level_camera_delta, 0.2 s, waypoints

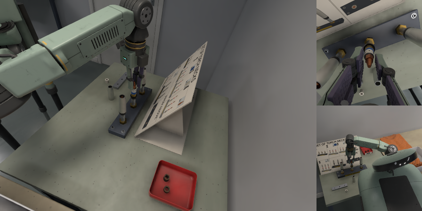R -42 376 472, 0 100 0, -65 0 -76, 21. Base. Camera 526, 10 71 70, 99 -14 0

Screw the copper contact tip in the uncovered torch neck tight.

R500500500500443499500 B500500500
